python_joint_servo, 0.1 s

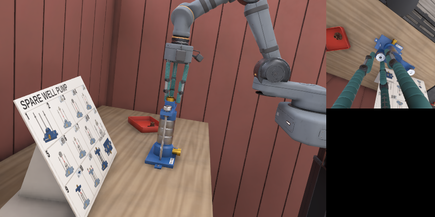R joints 5 -6 19 108 -17 63 -89, 550 -9 215, 0 0 -100, -96 29 0, 36. Torso joints 802. Base. Camera 461 1018 410, 11 -97 -23, -98 -14 13
arm.servo_j([0.088, -0.104, 0.326, 1.880, -0.300, 1.094, -1.548])
arm.gripper.move(0.036)
torso.move(0.802)
base.move(0.000, 0.000, 0.000)

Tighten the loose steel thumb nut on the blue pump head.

arm.servo_j([0.155, -0.200, 0.331, 1.873, -0.300, 1.097, -1.969])
